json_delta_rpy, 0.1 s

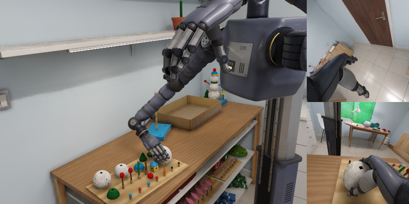R 298 -353 817, -44 10 -89, -10 98 16, 92, tips 16 -5 125, 21 103 125, 3 101 125, -13 98 122, -27 96 107. L 471 351 1398, 0 0 -100, -100 0 0, 96, tips 15 12 123, 21 -106 124, 4 -106 125, -13 -107 122, -28 -104 102. Camera 694 764 1489, -29 -91 -30, -95 32 -5

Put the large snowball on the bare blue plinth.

{"right": {"position": {"x": -0.6, "y": -2.5, "z": 9.6}, "rotation": {"roll": 0.0, "pitch": 0.0, "yaw": -2.5}, "grip": 0.80}}
